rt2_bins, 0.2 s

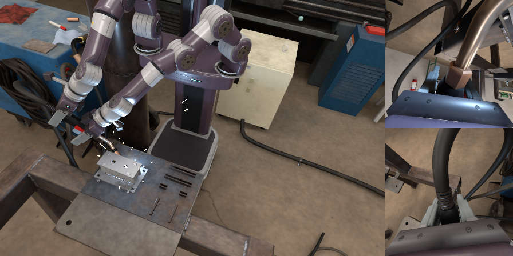R 543 -314 867, 37 -54 -76, -88 -46 -10, 41. L 532 -264 778, 42 -67 -61, 86 51 3, 47. Base. Camera 982 287 1528, -65 -16 -74, -33 94 8

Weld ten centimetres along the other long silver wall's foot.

0 128 126 129 127 127 127 170 128 127 128 128 127 128 154 128 128 128
